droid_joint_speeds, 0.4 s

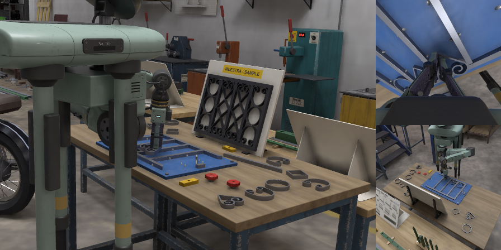R joints -91 102 76 134 -104 -95 6, 538 143 898, 2 9 -100, -77 -63 -7, 3. Torso joints 619. Base. Camera -737 -1017 1359, 76 61 -22, 63 -78 4

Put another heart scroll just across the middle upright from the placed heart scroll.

[-0.01, -0.01, 0.02, 0.01, 0.02, 0.01, -0.02, 1.00, 0.000, 0.000, 0.000, 0.000]
